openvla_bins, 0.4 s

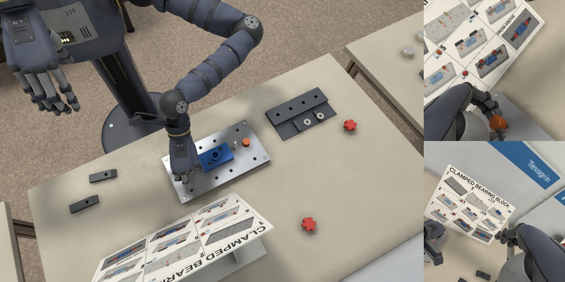R -273 -115 529, 5 41 91, 26 87 -41, 96, tips 15 -12 123, 21 106 124, 4 106 125, -13 107 122, -28 104 102. L -87 87 809, 5 42 91, -12 -90 42, 17, tips 15 -31 124, 23 -63 125, 5 -63 125, -10 -43 56, -22 -42 51. Base. Camera 825, -5 -41 -91

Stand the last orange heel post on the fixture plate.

128 128 128 128 128 128 255 128 128 128 128 128 128 128 128 128 128 128 128 128 128 128 129 131 134 128 128 128 5 127 128 128 128 128 128 128 128 128 128 128 128 128 128 128 128 128 128
